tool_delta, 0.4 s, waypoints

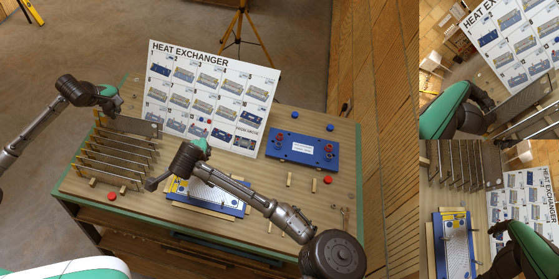R 9 745 442, 45 89 3, -36 16 92, 89, tips 15 -5 125, 23 99 126, 7 99 125, -10 40 66, -22 41 58. L -269 742 632, 0 100 -1, -23 -1 -97, 0, tips 17 -40 123, 24 -52 125, 7 -52 125, -10 -40 60, -21 -40 55. Base. Camera 907, 3 81 59, 100 -4 0

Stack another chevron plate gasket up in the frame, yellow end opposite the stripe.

R508508457505428423500t500500500i500500500m500500500r500500501l501499501 L570537468493501500500t503468483i496515493m498516491r500499497l500499497 B500500500
